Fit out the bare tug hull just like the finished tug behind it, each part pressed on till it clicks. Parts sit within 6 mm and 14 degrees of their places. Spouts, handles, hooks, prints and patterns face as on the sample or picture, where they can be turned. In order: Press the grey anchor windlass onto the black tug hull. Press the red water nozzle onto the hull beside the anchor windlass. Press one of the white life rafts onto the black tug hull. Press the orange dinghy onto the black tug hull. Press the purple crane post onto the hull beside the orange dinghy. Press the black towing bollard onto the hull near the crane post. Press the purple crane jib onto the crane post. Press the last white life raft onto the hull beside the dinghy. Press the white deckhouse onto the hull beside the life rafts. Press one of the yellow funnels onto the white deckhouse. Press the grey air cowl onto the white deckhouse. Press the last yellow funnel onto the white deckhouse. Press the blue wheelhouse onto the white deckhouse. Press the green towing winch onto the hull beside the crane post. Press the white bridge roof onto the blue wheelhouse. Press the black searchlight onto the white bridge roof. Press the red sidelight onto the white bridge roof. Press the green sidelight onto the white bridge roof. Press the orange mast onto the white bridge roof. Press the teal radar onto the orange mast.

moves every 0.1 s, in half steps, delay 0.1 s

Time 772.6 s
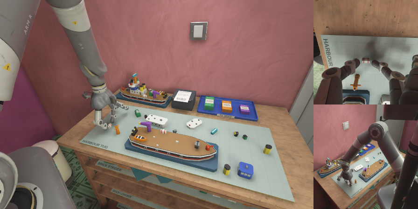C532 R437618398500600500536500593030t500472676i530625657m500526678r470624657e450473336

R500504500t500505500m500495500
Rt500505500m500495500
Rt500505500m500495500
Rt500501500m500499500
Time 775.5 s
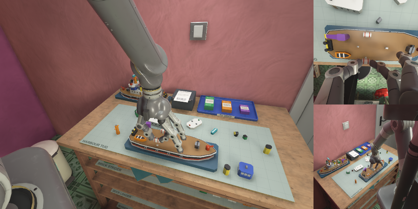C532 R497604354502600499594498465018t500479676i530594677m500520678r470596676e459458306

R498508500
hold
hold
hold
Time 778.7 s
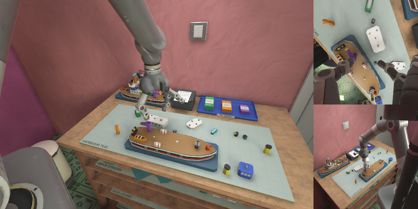C532 R496595388501600500572500569069t500453676i530625657m500545678r470625657e467466317

R499536565502454502500
R499550549502468500500
R499558527502482500500
R499554506
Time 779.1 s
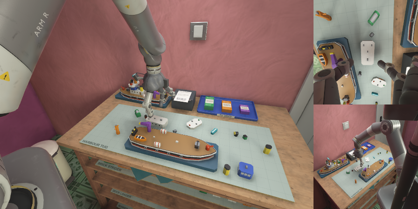C532 R495604401500600499548501588069t500453676i530625657m500545678r470625657e473475327

R500534498
R500516498
hold
R500504498500500500500
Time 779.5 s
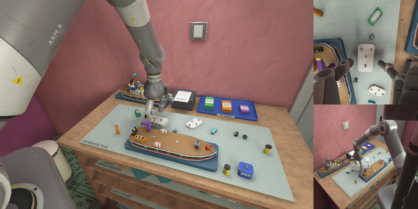C532 R495610401500600500547500588069t500453676i530625657m500545678r470625656e474477329

hold
hold
R502516500t500502500m500498500
R502532500t500505500m500495500
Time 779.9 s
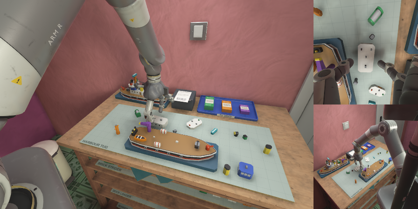C532 R495611401500600501547499588069t500453676i530625657m500545678r470626655e474477329

R502538500
R505536503t500505500m500495500
R505530505t500505500m500495500
R507524505t500505500m500495500
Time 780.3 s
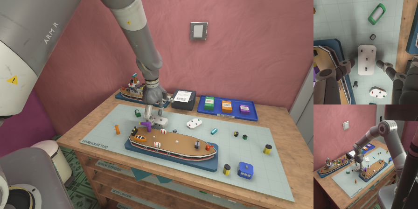C532 R495615401504600506547492588059t500458676i530625657m500540678r470631651e473477329

Rt500505500m500495500
R507518505t500505500m500495500
Rt500505500m500500499
Rt500505500m500501500
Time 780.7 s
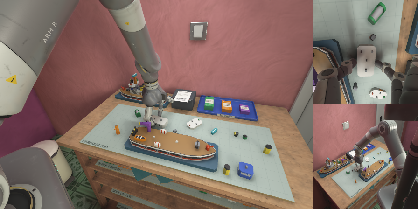C532 R495615401505600508547491588049t500463676i530625657m500535678r470631650e473477329

Rt500502499m500495499
Rt500504499i500497503m500490499
Rt500506498i500492507m500486497
Ri500492507m500487497
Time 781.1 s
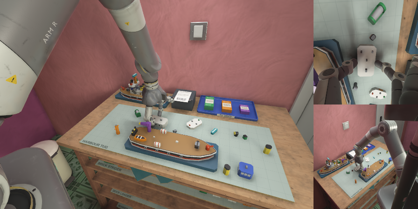C532 R495615401505600508547491588047t500464676i530623658m500535678r470631650e473477329

Rt500508498i500491507m500487497
Ri500491506
Ri500493505
Ri500492505
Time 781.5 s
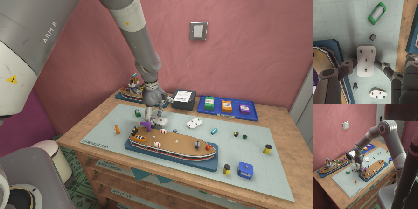C532 R495615401505600507547491588046t500464676i530611668m500534678r470632650e473477329

Ri500492505
Rt500506499i500496502m500491498r500495505
R507510505t500502500i500503498m500497500r500498502
R507504503t500499500i500506497m500501500r500499500
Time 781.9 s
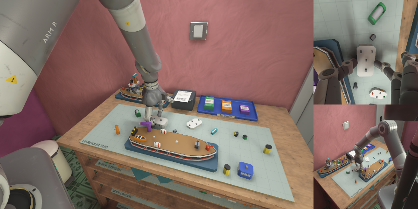C532 R495615401505600507547491588046t500464676i530604672m500534678r470632650e473477329

R507494503t500498500m500502500r500500501
R505484503485498509500t500496500m500504500
R502482500487494509500t500495500m500505500r500500501
R502482500491490508500t500490500i500507495m500509500r500499502
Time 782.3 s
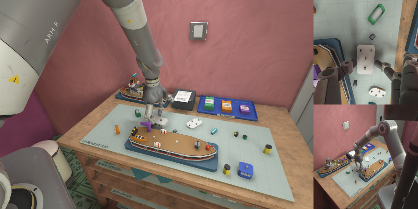C532 R495612401502600503546496589052t500461676i530610669m500536678r470628653e474477328

R502488500495484505500i500511492m500508500
R500494502496480503500i500511491r500497503
R500500500498484500500i500505495r500497502
R500502500500490500500i500505496
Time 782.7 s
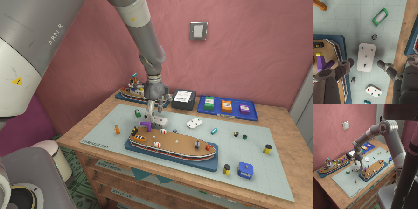C532 R495610401500600500535500594068t500453676i530619662m500544678r470625656e475477328

Rr500502498
hold
Ri500505496
Ri500504496
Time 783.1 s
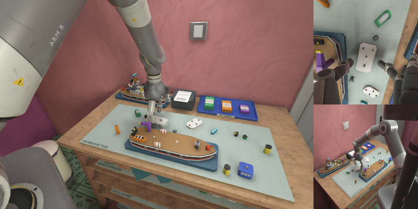C532 R495610401500600500532500595069t500453676i530621660m500545678r470623659e476477328

R500504500t500504500m500496500r500502498
R500518500t500505500m500495500
R500532500t500505500m500495500e512516512
R500532500t500505500m500495500r500502498e512518512
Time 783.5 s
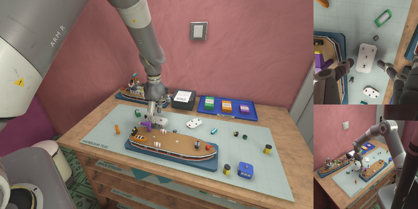C532 R495613401500600500532500595062t500456676i530625657m500541678r470623659e477479329

R500524498t500505500m500495500e508512509
R500514498t500505500m500495500e503508506
R500506500t500505500m500495500e500504502
Rt500505500m500501500e500502502
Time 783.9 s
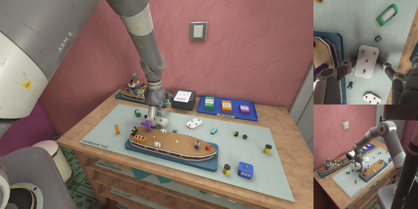C532 R495618401500600500532500595052t500461676i530625656m500536678r470622660e478481330

Rt500501500m500499500
Rt500503499i500497502m500493499r500502498
Rt500506498i500493506m500488497r500498502
Rt500507498i500493506m500486497r500494505
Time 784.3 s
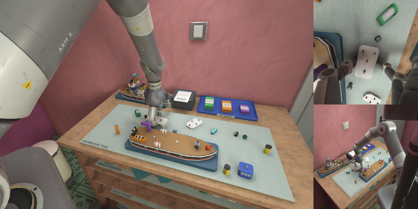C532 R495618401500600500532500595050t500462676i530623658m500536678r470621660e478481330

Ri500492506m500488497r500492506
R500496500t500511498i500492506m500483496r500493505
R500486500t500521494i500492505m500468489r500498502
R502468498500498500500t500532489i500492505m500454480r500501499
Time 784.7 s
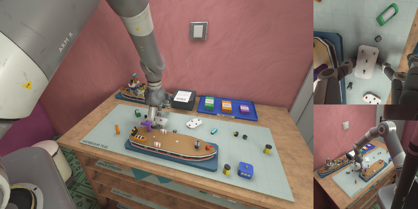C532 R495617401500600500532500595048t500463676i530613666m500534678r470609669e478481330

R506442489t500533488i500492505m500453479r500501499
R511424475500498500500t500533488i500493504m500452478r500498501
R522420455500496500500i500492504r500494504
R529428439500496500500i500493504r500494504
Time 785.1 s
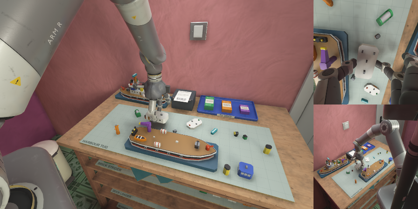C532 R497604397500600501530499595046t500464675i530604671m500534677r470609669e475472321

R537444428500496500500
R539460419i500495503
R544476412500496502500
R546488410
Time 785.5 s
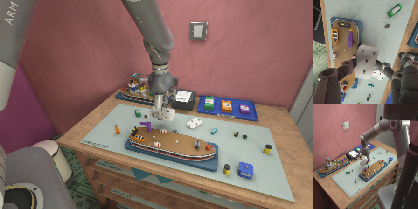C532 R505593380500600502527498596046t500464675i530597675m500534677r470604673e472463306

R544504412498498500500
R539520417498496500500
R531538437
R520548457
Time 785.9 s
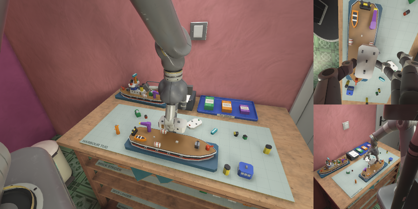C532 R514596361500600502524498597046t500464675i530596676m500534677r470604673e474461299

R510544480
R503530495
R498516500
R500506500
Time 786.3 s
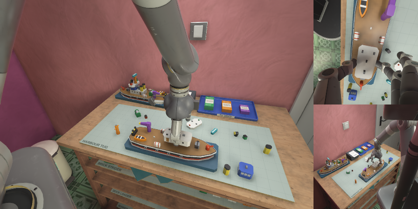C532 R516604357499600501524499597046t500464675i530596676m500534677r470604673e478464300

hold
R500500500
hold
hold
hold
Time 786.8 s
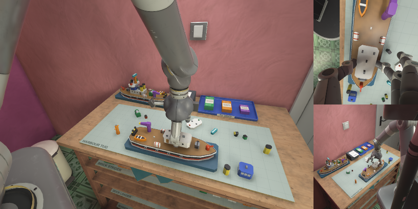C532 R516605358500600501524499597046t500464675i530596676m500534677r470604673e478464301

R500500500500496500500
R498504500500494500500
R498514500500496500500
R500520500
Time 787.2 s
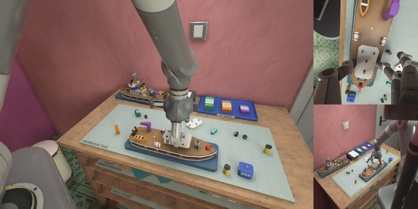C532 R516607358499600501521499598046t500464675i530596676m500534677r470604673e479465301

R500514500
hold
R500506500
hold
R500508500
R500518500
R500530500
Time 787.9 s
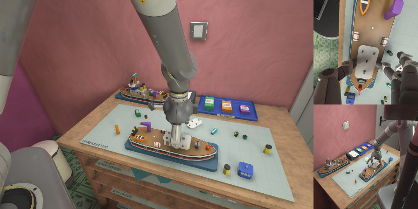C532 R516608358500600501521499598046t500465675i530596676m500534677r470604673e480465302

R500530500
hold
hold
R500514500t500524493i500499500m500463487
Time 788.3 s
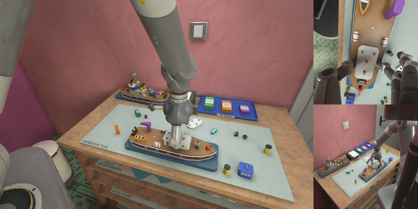C532 R516609358500600501522499598046t500464675i530596676m500534677r470604673e480466302

R500500500t500508498m500486497
R500498500t500499500i500501500m500500501
R500498498t500498500i500501500m500502500
Rt500498500m500502500
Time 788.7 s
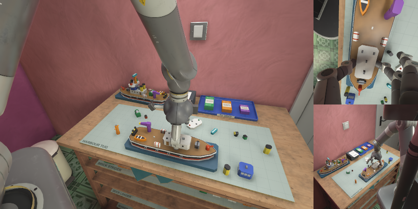C532 R516608358500600501521499598051t500462675i530596676m500536678r470604673e480465302

R500498500t500497500m500503500
Rt500494500i500514492m500505500r500510493
Rt500496501i500517490m500505500r500511492
Rt500497501i500516490r500512492
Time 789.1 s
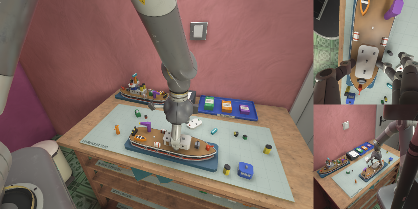C532 R516608358499600501521499598060t500458675i530607670m500540678r470611668e480465302

R500496500t500506501i500518487m500494501r500514489
R500484500t500512500m500489500
R507470495500504500500t500512500m500488500
R528462478500516500500t500501500m500499500
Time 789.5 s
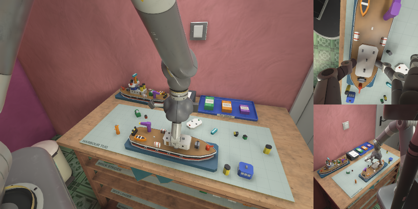C532 R516604357500600501523499597046t500465676i530624658m500534678r470624658e478464300

R550462464500528500500t500504499i500498502m500492498r500499501
R565472455500538500500t500506499i500494505m500490498r500495504e507496472
R570486452500544500500t500501500i500497502m500500501r500496503
R572496449498548500500i500503497m500502501r500502498
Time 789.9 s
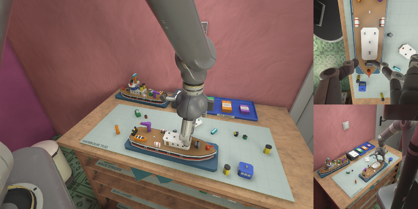C532 R529598348500600502548499588034t500469675i530620661m500526677r470620661e478462294

R572500449498548500500t500503500i500503497m500497500r500503498
R570504452498546500500t500499500i500504497m500499500r500504497
R570510452500546500500t500503500i500501500m500496499r500499500
R570520450500544500500t500499500i500501499m500501500r500501499
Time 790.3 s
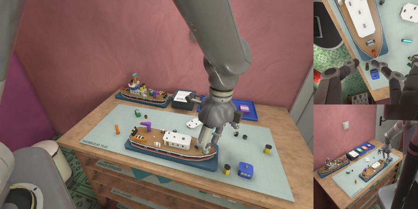C532 R545599336499600501576500564034t500469675i530625657m500526678r470623658e484465293

R563528455498540498500t500503499i500499501m500496499r500499500
R539540472498528498500t500505499i500495504m500492498r500494505
R518544488500516498500t500507498i500493506m500489497r500493506
R504532497500508500500t500500501i500502498m500504502r500503498
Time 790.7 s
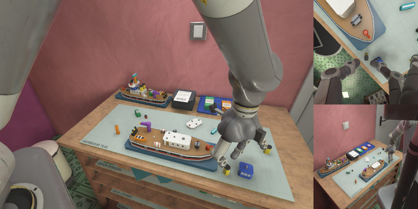C532 R554607329499600500589501545022t500473675i530620661m500519676r470619662e491471294

R500516500r500506495
Ri500505496m500508502
R498502500
Rm500501500r500502498
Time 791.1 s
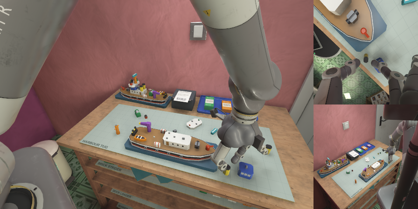C532 R554609329499600500590501544031t500472676i530625657m500527678r470622659e492472295

Rr500503497
hold
R500500500
R500504500t500505500m500495500r500502498
R500516502
R500524502t500505500m500495500
R500522502t500505500m500495500
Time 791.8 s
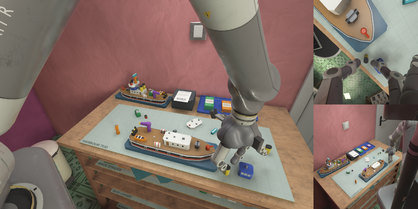C532 R554612330499600500590501544024t500475676i530625657m500523678r470622660e494473295

R500516500t500505500m500495500
R500510500t500505500m500495500
Rt500505500m500495500
R500500500t500505500m500495500
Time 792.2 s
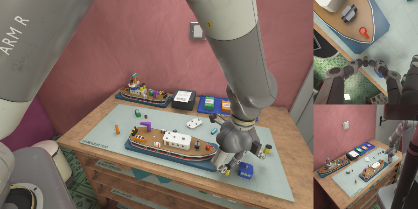C532 R554615330499600500590501544013t500481676i530625657m500517678r470621660e495475296

Rt500501499m500497498
Rt500504498i500497502m500492496r500501499
Rt500506497i500493506m500488495r500496503
Rt500507497i500493506r500493506
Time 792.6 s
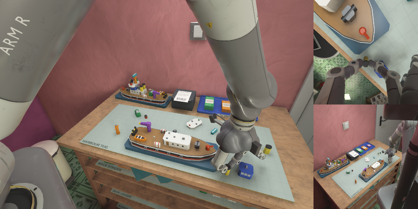C532 R554615330499600500590501544011t500482676i530622660m500516678r470619662e495475296

Ri500492506r500493506
R500496500500496498500t500511496i500492506m500482493
R498484500500488498500t500521490i500492506m500468483r500499501
R493468503502480500500t500529485i500492505m500456473r500499500
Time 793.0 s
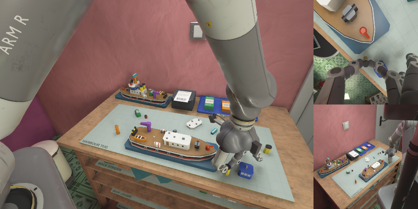C532 R554613330500600500588500548009t500483675i530612667m500515677r470611668e494474296

R476448513502476500500i500492505r500499501
R458434523500472500500i500494504r500497502
R437434535500470500500t500528485i500493504m500457473r500494504
R426444541502472500500i500495503r500496502
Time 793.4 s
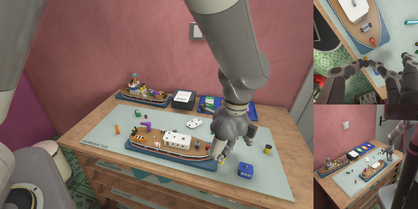C532 R545601335501600501576499565008t500484675i530603673m500515677r470608670e484465293

R419456544502472500500
R415462547500472500500i500498501r500498501
R414470549500472500500r500495503
R412476550500470500500
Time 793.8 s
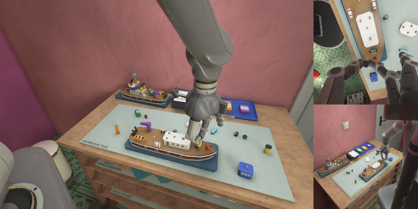C532 R527592345502600502560497580008t500484675i530599675m500515677r470604672e471458293

R410484550502470502500
R413496547502472502500
R430512538500472500500
R452524526500476500500
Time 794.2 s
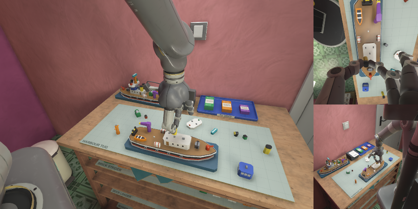C532 R509591356502600503540497592008t500484674i530599675m500515677r470601674e464456294

R476528513502486502500
R494524503
R502516498i500499500
R502508500
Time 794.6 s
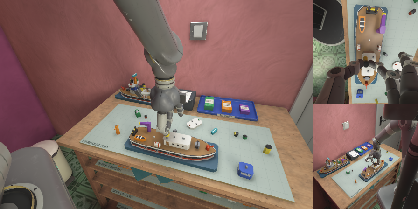C532 R506596357501600504534496594008t500484674i530599675m500515677r470601674e467457296

hold
R500502500i500497501
hold
hold
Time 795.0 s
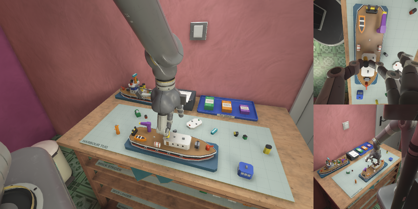C532 R506597357501600504535496594008t500484674i530595676m500515677r470601674e467457296

hold
R500500498
R500504498
R498514498
R498520500
R500514500
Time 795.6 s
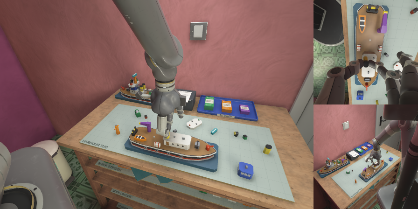C532 R506599357501600504535496594008t500484674i530595676m500515677r470601674e468458297

hold
hold
R500500500t500521490m500465481
R500498500t500507497m500487495
R500498500t500499500m500501500
